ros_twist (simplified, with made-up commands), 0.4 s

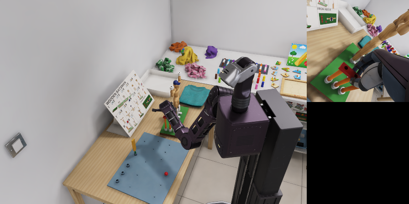R 278 -514 151, -2 -2 -100, -35 -94 2, 11, tips 12 27 104, 20 50 105, 4 50 105, -8 35 47, -18 35 43. Base. Camera 392 758 1335, -1 -77 -63, -99 8 -8

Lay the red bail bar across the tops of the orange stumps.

twist: {linear: {x: -0.001, y: 0.001, z: -0.010}, angular: {x: 0.00, y: 0.00, z: 0.00}}
gripper: {position: 0.000}
thumb: {thumb_x: -0.001, thumb_y: -0.010, thumb_z: 0.005}
index: {index_x: 0.002, index_y: 0.006, index_z: 0.004}
middle: {middle_x: 0.001, middle_y: 0.006, middle_z: 0.005}
ring: {ring_x: 0.000, ring_y: 0.000, ring_z: 0.000}
little: {little_x: 0.000, little_y: 0.000, little_z: 0.000}
cmd_vel: {linear: {x: 0.000, y: 0.000}, angular: {z: 0.000}}
